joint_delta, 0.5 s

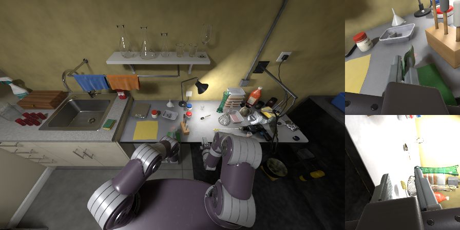R joints 13 50 79 60 -8 -79 -91, 482 -254 915, 94 -7 -34, 34 -3 94, 39. L joints -36 84 33 59 37 -76 -33, 555 -11 894, 98 1 -18, -9 -86 -50, 7. Torso joints 866. Base. Head 0 48. Camera 22 -2 1740, 67 0 -74, 0 -100 0

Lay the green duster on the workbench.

L484526475481518514398498 B500500500
